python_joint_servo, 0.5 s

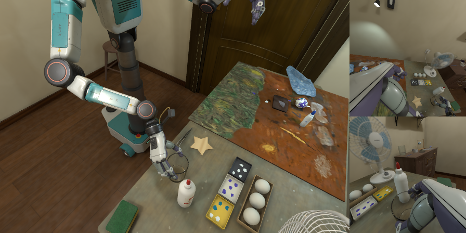R joints 23 42 -38 82 -6 -50 132, 617 -366 21, 65 24 -72, 35 -94 -1, 74, tips 15 7 122, 21 99 120, 4 93 123, -12 92 120, -28 91 104. L joints 62 29 -31 103 63 -86 80, 574 43 417, -7 -77 -63, -95 -13 27, 93, tips 15 10 122, 21 -103 119, 4 -105 123, -13 -106 119, -28 -102 98. Torso joints 474. Camera 765 -624 603, -37 56 -74, 82 58 3
right.servo_j([0.407, 0.726, -0.663, 1.426, -0.112, -0.873, 2.300])
right.gripper.move(0.074)
right.move_thumb(0.015, 0.007, 0.122)
right.move_index(0.021, 0.099, 0.120)
right.move_middle(0.004, 0.093, 0.123)
right.move_ring(-0.012, 0.092, 0.120)
right.move_little(-0.028, 0.091, 0.104)
left.servo_j([1.083, 0.506, -0.542, 1.792, 1.105, -1.502, 1.395])
left.gripper.move(0.093)
left.move_thumb(0.015, 0.010, 0.122)
left.move_index(0.021, -0.103, 0.119)
left.move_middle(0.004, -0.105, 0.123)
left.move_ring(-0.013, -0.106, 0.119)
left.move_little(-0.028, -0.102, 0.098)
torso.move(0.474)

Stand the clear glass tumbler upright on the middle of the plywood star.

right.servo_j([0.462, 0.682, -0.691, 1.612, -0.099, -1.116, 2.260])
right.gripper.move(0.059)
right.move_thumb(0.016, 0.029, 0.120)
right.move_index(0.021, 0.090, 0.123)
right.move_middle(0.004, 0.082, 0.122)
right.move_ring(-0.012, 0.091, 0.120)
right.move_little(-0.027, 0.091, 0.104)
left.servo_j([1.081, 0.507, -0.541, 1.792, 1.105, -1.501, 1.395])
